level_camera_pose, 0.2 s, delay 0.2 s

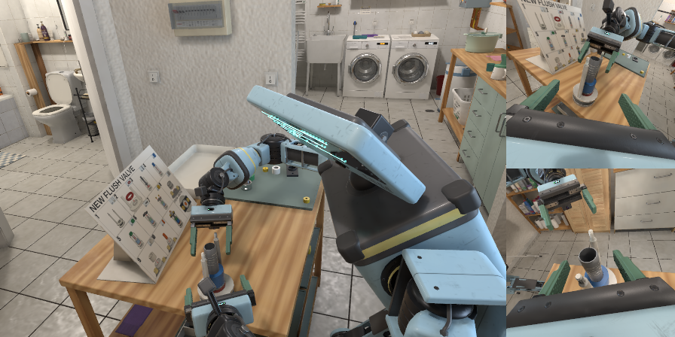R -144 590 675, 0 49 -87, -100 0 0, 80. L -113 575 534, -23 30 93, 97 -2 25, 110. Base. Camera 1553, -3 47 88, 100 6 0
R464648419500549413400500500080 L472644383477530593597498525110 B500500500

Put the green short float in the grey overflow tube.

R465631429496554416400501506080
